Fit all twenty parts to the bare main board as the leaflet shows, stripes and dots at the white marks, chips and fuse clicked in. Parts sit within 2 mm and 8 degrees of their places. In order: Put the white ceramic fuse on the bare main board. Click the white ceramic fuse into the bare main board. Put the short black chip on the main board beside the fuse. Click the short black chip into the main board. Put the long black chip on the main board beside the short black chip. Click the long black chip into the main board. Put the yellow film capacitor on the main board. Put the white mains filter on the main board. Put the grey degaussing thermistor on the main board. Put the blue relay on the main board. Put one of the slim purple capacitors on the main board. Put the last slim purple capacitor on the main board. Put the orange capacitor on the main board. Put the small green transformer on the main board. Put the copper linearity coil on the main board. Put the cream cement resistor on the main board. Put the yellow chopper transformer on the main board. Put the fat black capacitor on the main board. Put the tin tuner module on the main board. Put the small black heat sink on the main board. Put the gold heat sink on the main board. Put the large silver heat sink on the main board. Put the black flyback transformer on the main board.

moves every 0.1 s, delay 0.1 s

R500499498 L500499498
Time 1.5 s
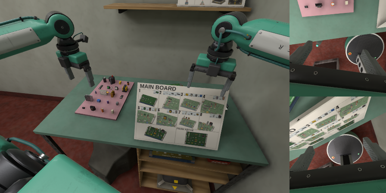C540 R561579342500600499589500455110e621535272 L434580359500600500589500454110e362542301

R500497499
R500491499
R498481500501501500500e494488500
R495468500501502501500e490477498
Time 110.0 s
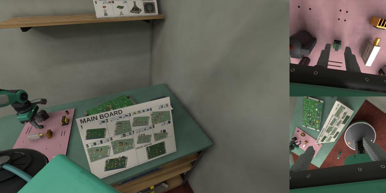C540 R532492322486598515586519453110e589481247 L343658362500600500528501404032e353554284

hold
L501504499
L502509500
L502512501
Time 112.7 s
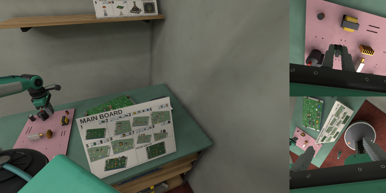C540 R532492323486598515586519453110e588481247 L368643377499600500536500407017e356557292

L559499527500495500500
L560498524500495500500
L561498522501494500500
L562498519501494500500
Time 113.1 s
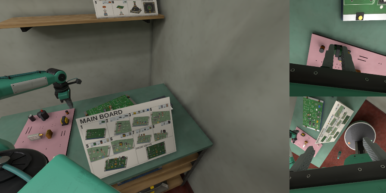C540 R532492322486598515586519453110e588481247 L392643388500600500544500410017e363566306

L563499517501495500500
L564499514500495500500e526514535
L564499511500495499500e528512534
L564499510501494499500e530513533
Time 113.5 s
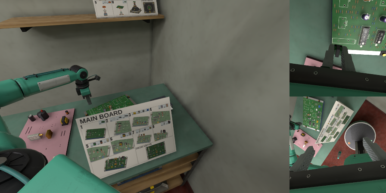C540 R532492322486598515586519453110e588481247 L419643396500600500551500414017e373572320

L563503507500493500500e532516531
L559506506500494500500
L552511505501495500500
L540518504
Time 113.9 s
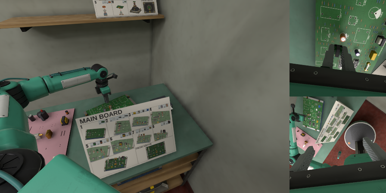C541 R532492322486598515586519453110e588481247 L444645399500600500558500419017e385578331

L529522503
L516520501
L506515500
L501508498
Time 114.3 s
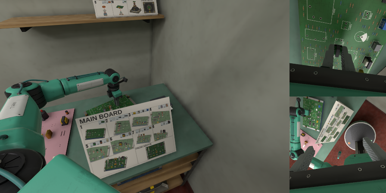C541 R532492322486598515586519453110e588481247 L454654401500600500560500420017e391583335

hold
hold
L500498499
hold
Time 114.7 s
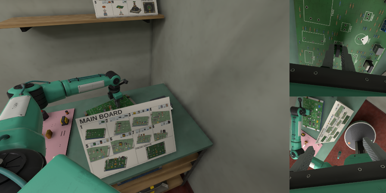C541 R532492322486598515586519453110e588481247 L454656401500600501560501420017e391583335

L500499499
L501500499
L501501499
L501502499
L500504499
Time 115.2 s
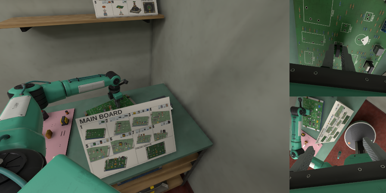C541 R532492322486598515586519453110e588481247 L454657401500600501560501420017e392583335

L500504499
L500504498
L500504498
hold
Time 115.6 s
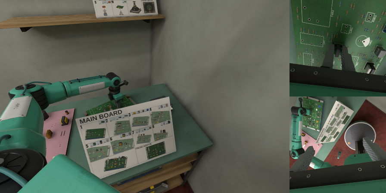C541 R532492322486598515586519453110e588481247 L454659401500600501560501420017e392584335

hold
L500499499
hold
L500499499500500500510
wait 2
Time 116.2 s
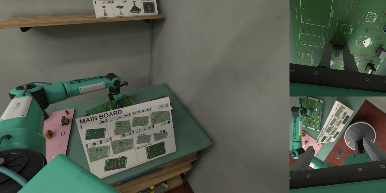C541 R532492322486598515586519453110e588481247 L454659401500600500560500420027e392584335

hold
L501497499
L499489499
L495480498500500500504
L482474497
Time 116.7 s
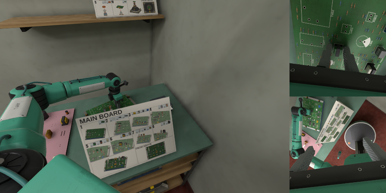C541 R532492322486598515586519453110e588481247 L454657401500600500560500420027e391583334

L467474495
L450481493500501500500
L439491491500502500500
L433497491499503500500
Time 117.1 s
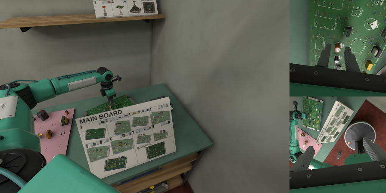C540 R532492322486598515586519453110e588481247 L438648399500600501559500419031e379577326

L433499491
L434499491500502500500
L434499490500502501500
L433499491500502501500
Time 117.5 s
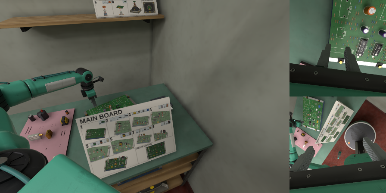C541 R532492322486598515586519453110e588481247 L410648395500600500556500417031e368571314

L433500491500502500500
L438502491500503500500
L444505492
L453510493
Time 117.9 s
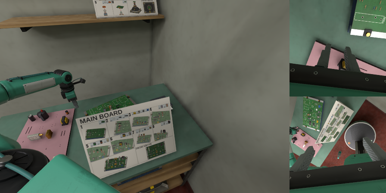C540 R532492322486598515586519453110e588481247 L383649392500600500553500415031e362566306

L463515494500501500500
L478516496
L491514497
L499508499
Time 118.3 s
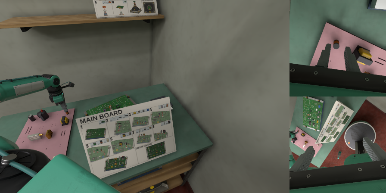C540 R532492322486598515586519453110e589481247 L370656391501600500552499415031e362566305

hold
hold
hold
L500504499
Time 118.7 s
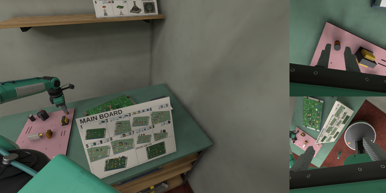C540 R532492322486598515586519453110e588481247 L370657391500600500552500415031e362566305

L500509500
L501512499
L501511499
L501507499
